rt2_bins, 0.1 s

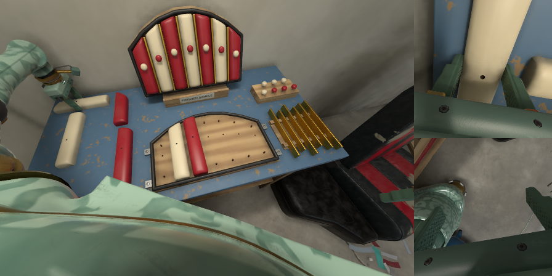R 333 -459 105, 1 -1 -100, -1 -100 1, 110. L 416 708 13, 0 0 -100, -85 -52 0, 52. Base. Head 17 60. Camera 159 20 478, 47 15 -87, 30 -95 0

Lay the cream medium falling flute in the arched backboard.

0 128 128 128 128 128 128 0 128 128 137 128 128 128 159 128 128 128 128 128
